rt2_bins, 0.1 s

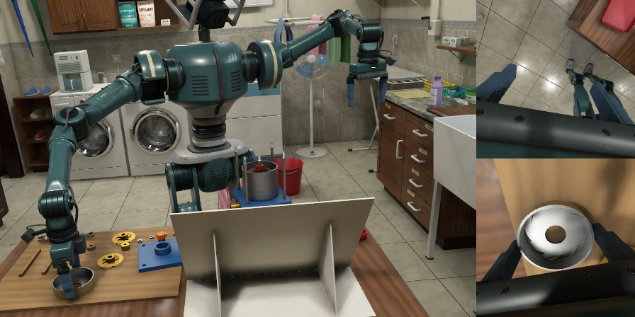R 477 -547 854, 0 1 -100, -98 19 0, 103. L 395 406 1168, 0 0 -100, 0 -100 0, 110. Base. Camera 1488 -484 1463, -88 35 -33, 39 92 -6

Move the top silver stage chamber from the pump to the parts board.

0 128 128 128 128 128 128 0 128 128 128 128 128 128 0 128 128 128
